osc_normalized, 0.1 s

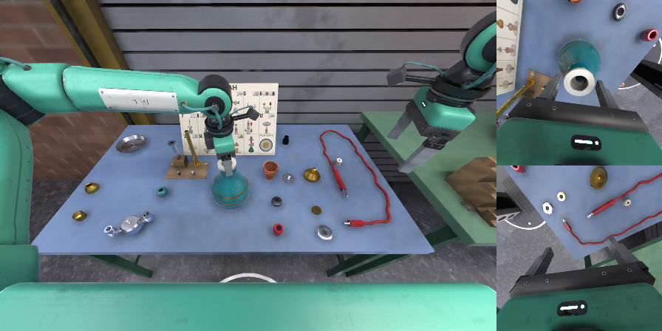R 419 -356 281, 0 0 -100, 94 -34 0, 110. L 480 65 169, 0 -2 -100, -97 -25 0, 68. Base. Head 0 48. Camera 133 -1 544, 67 0 -75, 0 -100 0

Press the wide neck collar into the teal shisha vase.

[0.000, 0.000, 0.000, 0.000, 0.000, 0.000, -1.00, 0.000, 0.000, 0.000, 0.000, 0.000, 0.000, -0.35, 0.000, 0.000, 0.000, 0.000, 0.000]
